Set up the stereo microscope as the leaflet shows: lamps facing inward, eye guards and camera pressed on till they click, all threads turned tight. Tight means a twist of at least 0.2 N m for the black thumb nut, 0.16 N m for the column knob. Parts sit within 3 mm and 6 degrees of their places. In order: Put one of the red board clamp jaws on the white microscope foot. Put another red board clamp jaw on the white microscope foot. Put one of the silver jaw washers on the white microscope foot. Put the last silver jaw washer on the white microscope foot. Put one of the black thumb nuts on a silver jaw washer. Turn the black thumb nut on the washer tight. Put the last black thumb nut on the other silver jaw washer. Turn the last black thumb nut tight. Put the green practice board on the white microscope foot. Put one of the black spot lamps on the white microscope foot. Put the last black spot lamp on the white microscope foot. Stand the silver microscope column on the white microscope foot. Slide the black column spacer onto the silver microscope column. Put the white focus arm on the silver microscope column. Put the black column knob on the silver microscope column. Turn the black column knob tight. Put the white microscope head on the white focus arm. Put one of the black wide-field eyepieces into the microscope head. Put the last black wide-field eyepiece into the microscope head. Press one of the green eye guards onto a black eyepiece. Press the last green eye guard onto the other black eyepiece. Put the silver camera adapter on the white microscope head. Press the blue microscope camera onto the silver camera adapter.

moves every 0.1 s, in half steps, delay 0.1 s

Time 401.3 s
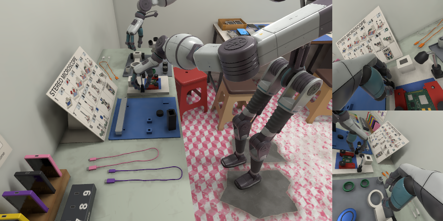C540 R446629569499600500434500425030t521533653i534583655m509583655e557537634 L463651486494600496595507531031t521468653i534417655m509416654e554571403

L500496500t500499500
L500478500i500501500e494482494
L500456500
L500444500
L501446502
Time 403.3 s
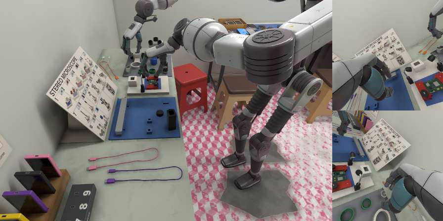C540 R444628541500600500422500438042t521527653i534589655m509589655e547538626 L483622468479598496597521513030t521467653i534417655m509416655e566555368

R496512386498520501500 L586504423500520512500e590496392
R496514386501520502500 L588508422500520512500e599498394
R496512386501520502500 L587508421501520513500e609498399
R498516385501520502500 L585512422501522513500e619498405
R496514386499520503500 L584514423503522512500e627496412
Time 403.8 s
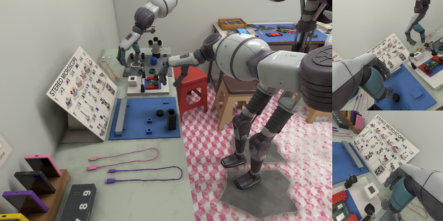C540 R443631514500600500412500452042t521527653i534589655m509589655e536542614 L503623450468595500595532497030t521467653i534417655m509416655e586555347

R496518386498520501500e447528420 L575518431502518511500e621500425
R496520389500520500500e450530414 L564520440503516508500e608502443
R494518387501522502500e452530407 L546520457502512506500e582502462
R496520389501522502500e456532402 L531522471503508505500e559504477
R497524388501520502500e460532397 L516518485502506503500
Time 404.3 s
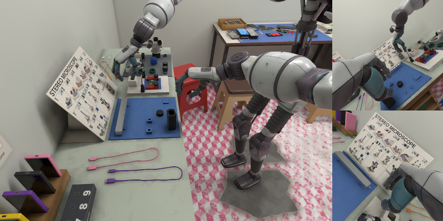C540 R442636481499600500404499471042t521527653i534589655m509589655e520551587 L520628434459591507590541484030t521467653i534417655m509416655e617555328

R496524389501520502500e464532392 L508510490
R496524389501520502500e469532389 L502504496500502500500
R497528391501520502500e476532387
R497526402501518502500e483528395 L500500500
R496524419501514502500e491524408
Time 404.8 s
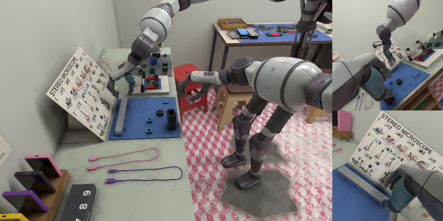C540 R441642454499600500401499488042t521527653i534589655m509589655e513558563 L521629433459591508589542483030t521467653i534417655m509416655e620555327

R497522443501510502500e496520431
R499520461499508503500e499516451
R500516478498506501500
R500510488
hold
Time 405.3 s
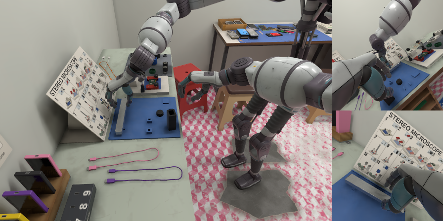C540 R440647442498600500400498496042t521527653i534589655m509589655e512562547 L521629433459591508589542483030t521467653i534417655m509416655e620555327

hold
R500500500
hold
R500502500
R499514503502500499500
R499526503501500497500
R501534502
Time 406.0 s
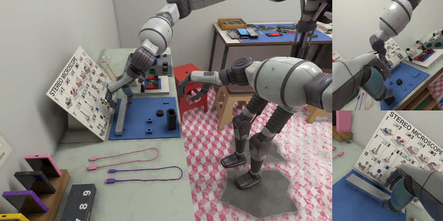C540 R440649442498600501400498496042t521527653i534589655m509589655e512563545 L521629433459591508589542483030t521467653i534417655m509416655e620555327

R498530501
R498528501
R500528500
R502518499
R500506500
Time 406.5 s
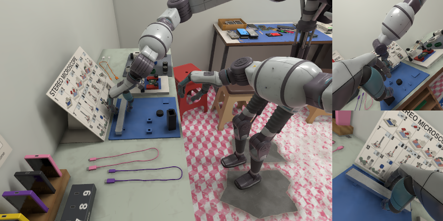C540 R440657442500600501400500496042t521527653i534589655m509589655e514568544 L521629433459591508589542483030t521467653i534417655m509416655e620555327

hold
hold
Rt500503500i500497500m500497500
Rt500506500i500494500m500494500
Rt500506500i500494500
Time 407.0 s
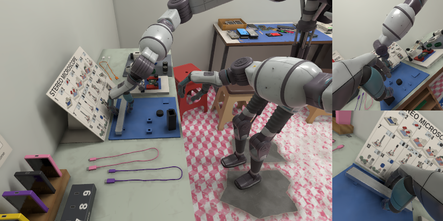C540 R440658442499600500400499496039t521528653i534588655m509588655e514568544 L521629433459591508589542483030t521467653i534417655m509416655e620555327

Rt500505500i500494500m500494500
Rt500504500i500494500m500494500
Rt500504500i500494500m500494500
Rt500504499i500496499m500497499
Rt502517495i499492497m499492496
Rt503529490i498486495m499487494
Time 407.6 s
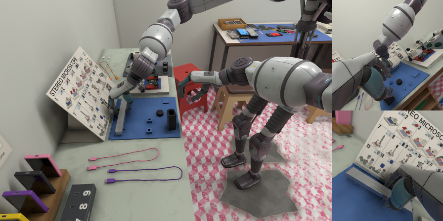C540 R440657442499600500400499496027t521533654i534580655m509580655e514568544 L521629433459591508589542483030t521467653i534417655m509416655e620555327

Rt503532489i498484495m499485494
Rt503532489i498483495m499484494
hold
R500498500
R502492499
R500482500502498499500e494484502
R498468501507494500500e491472501
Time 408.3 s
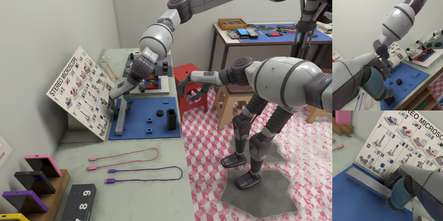C540 R440657442499600500400499496024t521535653i534579655m509579655e514568544 L521629433459591508589542483030t521467653i534417655m509416655e620555327

R499458503513488501500e488466500
R505448508520480501500e489460505
R504442517524474504500e488454510
R504436521525472505500e488450515
R507442526527474504500e489452516
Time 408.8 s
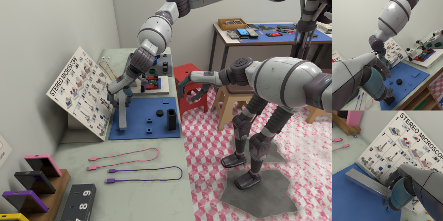C540 R440646445496599514402499482024t521535653i534579655m509579655e511559545 L521629433459591508589542483030t521467653i534417655m509416655e620555327

R507444526525474505500e489454519
R506442527526474507500e491452523
R507444529525474510500e493454526
R508444531524474511500e497454528
R508446535524474511500e497456533
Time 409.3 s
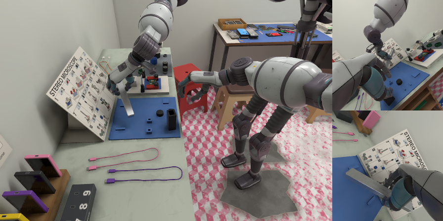C540 R441630454481591536410499456024t521535653i534579655m509579655e508545552 L521629433459591508589542483030t521467653i534417655m509416655e620555327

R508446535524474511500e501456535
R511452536523472514500e503460538
R509448537521474515500e504458543
R511452540520474516500e506462546
R511456540520474516500e508466550
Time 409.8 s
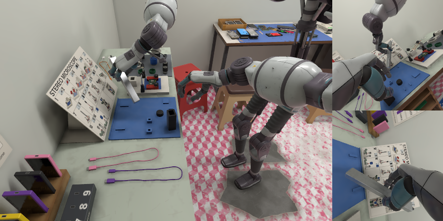C540 R442617463461580546423499437024t521535653i534579655m509579655e509536561 L521629433459591508589542483030t521467653i534417655m509416655e620555327

R508450542519474519500e512464552
R509454544519474519500e516468554
R510458546517474520500e520472561
R510458546516474521500e523476566
R512462549514474522500e526480571
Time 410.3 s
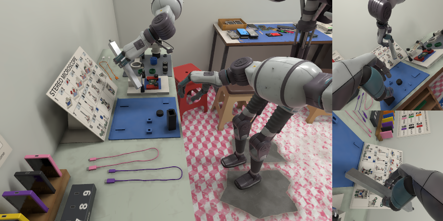C540 R444604475434560545443499418024t521535653i534579655m509579655e514526579 L521629433459591508589542483030t521467653i534417655m509416655e620555327

R510464553514474522500e531484575
R509464556512474523500e537488581
R509468558511474524500e544494584
R509480563511474524500e550504586
R508488564509474525500e556512588
